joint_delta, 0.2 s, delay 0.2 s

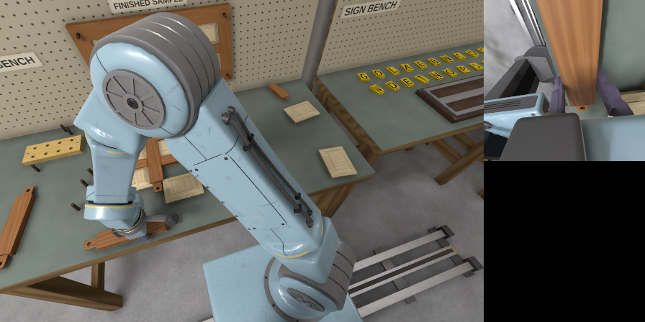R joints -42 32 17 125 -29 30 -21, 287 338 26, 0 -1 -100, 100 0 0, 41. Torso joints 506. Base. Camera 10 162 635, 56 -19 -80, -31 -95 0

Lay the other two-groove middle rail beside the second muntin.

R552451485502554540536491 B500500500
